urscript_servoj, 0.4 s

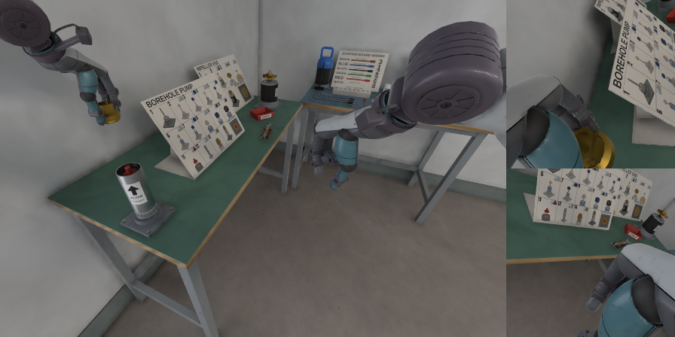R joints 129 59 -82 132 -107 73 -129, 617 -125 211, -1 1 -100, 90 43 0, 16, tips 21 33 153, 23 84 155, 9 54 93. L joints 11 133 13 103 97 -41 51, 773 445 272, 0 0 -100, -97 -23 0, 50, tips 21 -20 153, 33 -91 155, 9 -90 155. Torso joints 330. Base. Camera 252 7 494, 80 6 -60, 7 -100 0
servoj([2.2582, 1.0315, -1.4249, 2.2958, -1.8588, 1.2747, -2.2575]) # right
rq_move(222) # right
set_thumb([0.021, 0.033, 0.153]) # right
set_index([0.023, 0.084, 0.155]) # right
set_middle([0.009, 0.054, 0.093]) # right
servoj([0.1997, 2.3230, 0.2344, 1.7988, 1.6975, -0.7184, 0.8974]) # left
rq_move(148) # left
set_thumb([0.021, -0.020, 0.153]) # left
set_index([0.033, -0.091, 0.155]) # left
set_middle([0.009, -0.090, 0.155]) # left
set_torso([0.330])
set_base([0.000, 0.000, 0.0000])

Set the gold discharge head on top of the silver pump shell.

servoj([2.2591, 1.0302, -1.4251, 2.2964, -1.8600, 1.2765, -2.2562]) # right
rq_move(223) # right
set_index([0.023, 0.083, 0.155]) # right
servoj([0.3060, 2.3172, 0.2692, 2.0601, 1.5046, -0.9328, 1.3677]) # left
rq_move(180) # left
set_thumb([0.022, -0.038, 0.150]) # left
set_index([0.032, -0.083, 0.154]) # left
set_middle([0.009, -0.082, 0.152]) # left
set_base([0.000, 0.000, 0.0002])
